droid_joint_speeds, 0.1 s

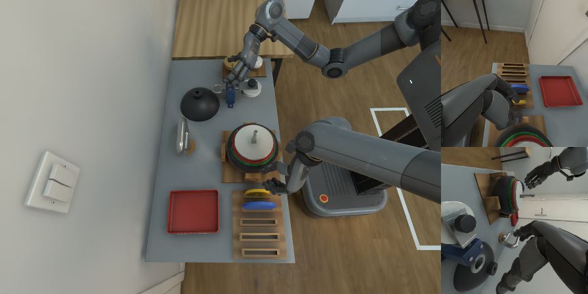R joints 29 13 24 91 -130 87 70, 656 -233 169, 74 -2 -67, 3 100 0, 96, tips 17 -13 122, 29 106 123, 6 107 125, -18 107 121. L joints 122 59 -126 104 -91 59 4, 584 163 154, 62 -31 -72, 16 -85 50, 19, tips 17 -29 123, 25 -65 125, 6 -65 124, -14 -65 121. Torso joints 569. Camera 707 339 774, 1 -42 -91, -100 6 -4

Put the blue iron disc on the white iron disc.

[0.00, -0.01, -0.01, 0.02, 0.00, 0.00, 0.01, 0.00, 0.000, 0.000, 0.000, 0.000, 0.000, 0.000, 0.000, 0.000, 0.000, 0.000, 0.000, 0.000, 0.02, -0.48, -0.18, 0.22, -0.93, 0.68, 0.63, 0.80, 0.000, 0.000, 0.000, 0.000, 0.000, 0.000, 0.000, 0.000, 0.000, 0.000, 0.000, 0.000, -0.003]
